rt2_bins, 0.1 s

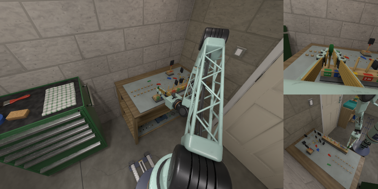R 653 -349 159, 99 0 -17, 0 -100 -1, 19. Base. Camera 52 171 860, 63 -34 -70, -48 -88 0

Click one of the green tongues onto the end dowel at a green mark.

0 128 128 127 128 128 128 193 128 128 128
